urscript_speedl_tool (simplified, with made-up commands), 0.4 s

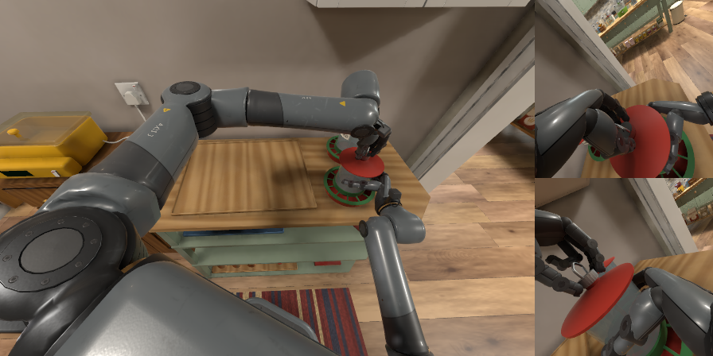R 307 460 415, -58 26 77, 80 0 60, 96, tips 16 -16 120, 29 105 124, 6 100 125, -17 99 122. L 300 372 419, 0 100 -1, -91 0 -42, 27, tips 16 -24 124, 26 -70 125, 6 -65 125, -13 -40 67. Base. Head 25 49. Camera 1312, 0 76 65, 100 0 0

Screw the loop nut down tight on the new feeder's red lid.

right: speedl(in_tool([0.000, 0.000, 0.000, 0.00, 0.00, 0.00]), a=5)
right: rq_move(24)
right: set_thumb([0.000, 0.000, 0.000])
right: set_index([0.000, 0.003, -0.002])
right: set_middle([0.000, 0.000, 0.000])
right: set_ring([0.000, 0.000, 0.000])
left: speedl(in_tool([0.000, 0.000, -0.001, 0.00, 0.00, 0.00]), a=5)
left: rq_move(238)
left: set_thumb([0.009, -0.075, -0.035])
left: set_index([-0.002, 0.038, -0.013])
left: set_middle([0.000, 0.034, -0.017])
left: set_ring([0.001, 0.000, -0.012])
set_base([0.000, 0.000, 0.000])
set_head([0.00, 0.00])
